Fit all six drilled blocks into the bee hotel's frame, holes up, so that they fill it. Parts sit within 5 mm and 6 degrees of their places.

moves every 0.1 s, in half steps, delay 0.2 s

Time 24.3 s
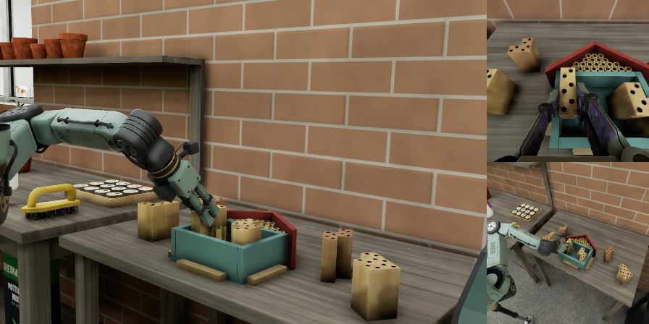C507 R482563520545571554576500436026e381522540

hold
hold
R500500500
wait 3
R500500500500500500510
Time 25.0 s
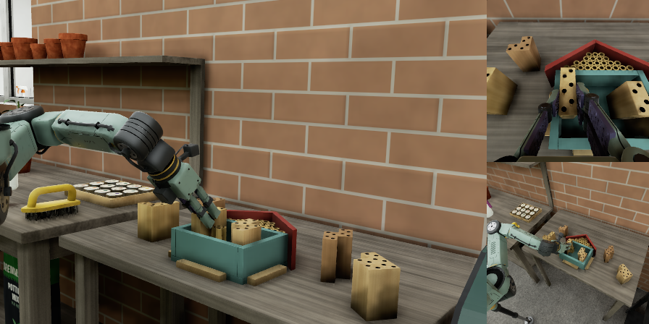C507 R483563520545571554576500436026e382523540

R500500500500500500505
hold
hold
R500496500500500500505
R500486500
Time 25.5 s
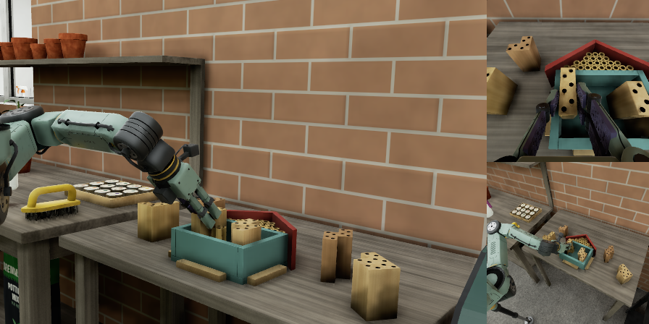C507 R483563520545571554576500436032e381523540

R499470502
R498446504
R495436515497498501500
R489440539496496504500
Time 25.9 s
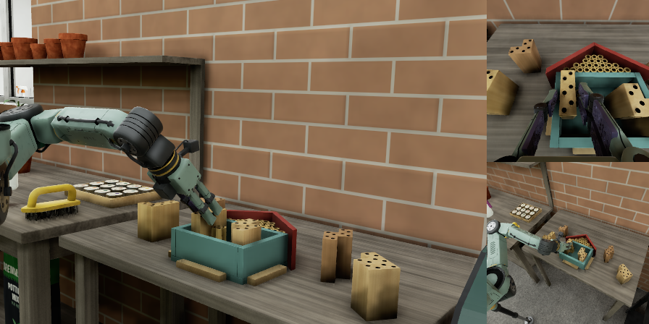C507 R482560520545571554576500436037e381521539

R483460565492496507540
R479482586492494507540
R477500591492492507540
R476506593489492508536e465514494
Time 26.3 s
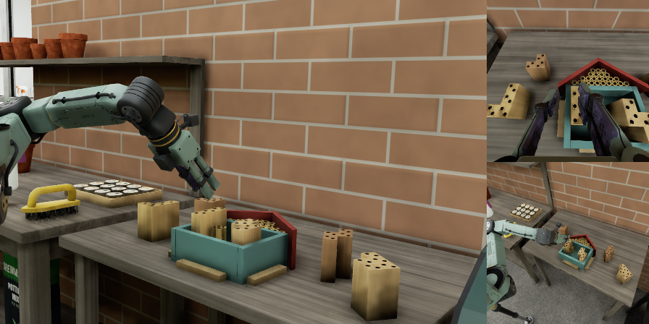C507 R480548528542574552578500437038e376519538

R479508588490494506500
R487516576493494505500
R496524556
R504524533499498502500
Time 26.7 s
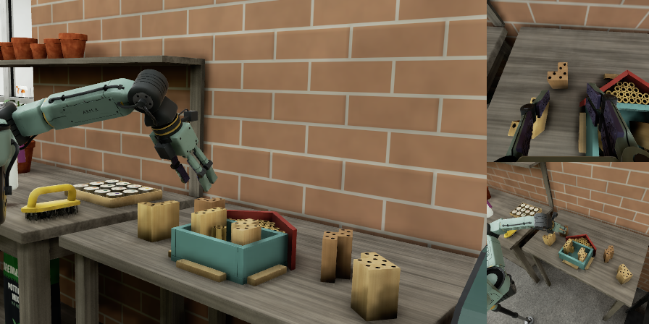C507 R475549548535580548581500441068e368523537

R505516516
R504508506
hold
hold
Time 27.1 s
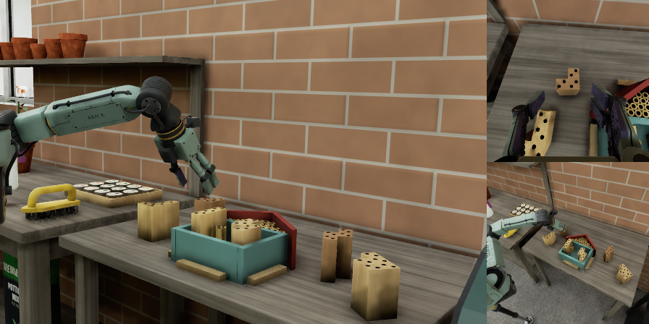C507 R475553556533582547582500443079e368526538

R504506502
R507516508
R512528517
R516538521
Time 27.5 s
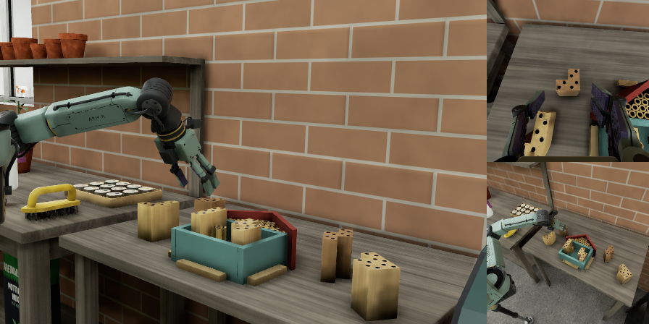C507 R476554557533582547582500443079e369526538

R516540521
R514536521500500500484
R510524516e504504502
R506514510e502502501
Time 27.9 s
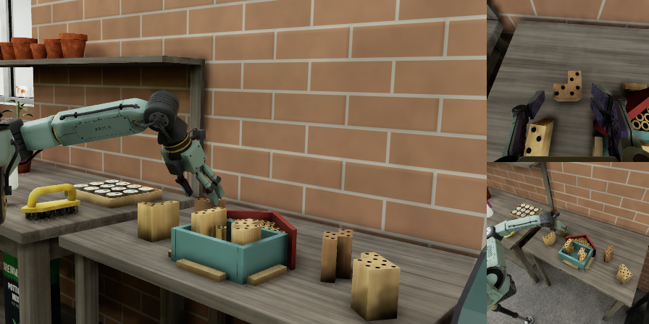C507 R479561561533582547582500443079e371531539

R503506504
hold
hold
R498500499501500498483
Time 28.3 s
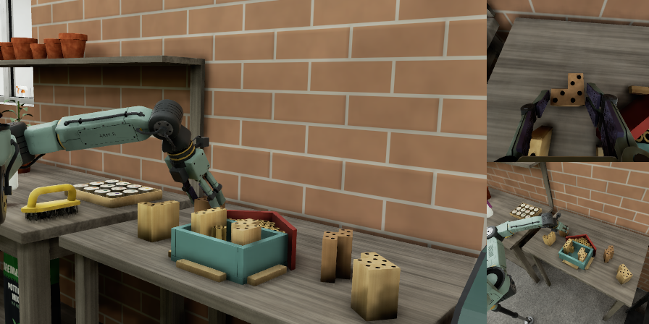C507 R480565563533582547582500443063e372532539

hold
R500500500
hold
hold
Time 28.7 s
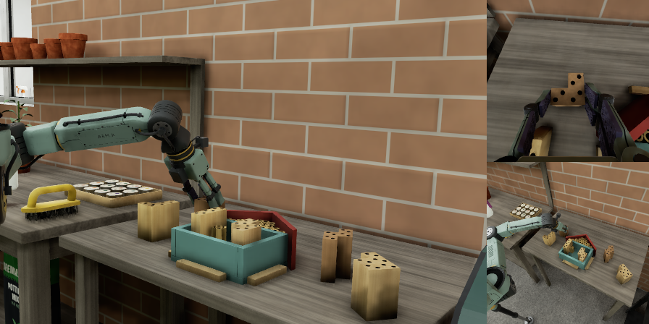C507 R480565563533582547582500443055e371532539

hold
hold
hold
R500486500
R501468498
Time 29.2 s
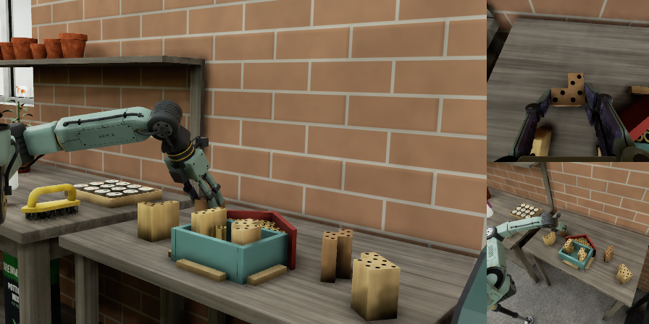C507 R480565563533582547582500443054e371532539

R500440491
R500418482
R498408463500502500500e513444493
R498412445
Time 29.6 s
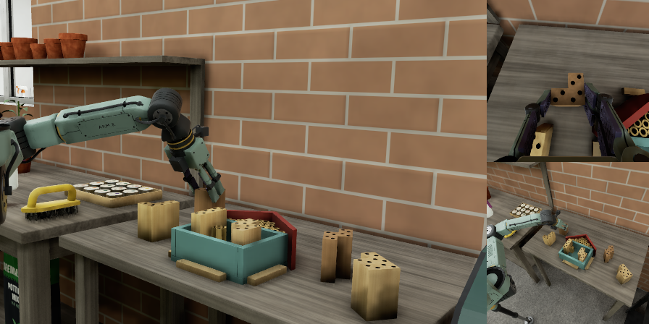C507 R480556562533582547582500443054e372529539

R497428425502504501500
R498450410
R497472398500504500500e514466494
R497488394499506502500e516470495
